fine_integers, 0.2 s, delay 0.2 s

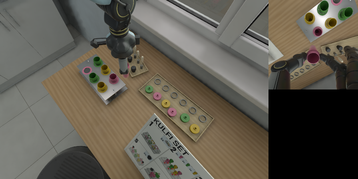R 721 -154 211, 0 0 -100, 86 50 0, 33, tips 0 -29 176, 30 98 175, 0 27 178, -30 99 175. Base. Camera 422 -352 689, 39 20 -90, 43 -90 -2
72077,-15369,21125,15669,27203,43,3282,0,-2930,17570,3034,9832,17536,0,2682,17792,-3034,9919,17482,0,0,0

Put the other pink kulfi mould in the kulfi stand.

70718,-3643,21233,15594,27348,39,1832,0,-1781,17264,3034,9821,17544,0,881,17258,-3034,9881,17501,1,0,0
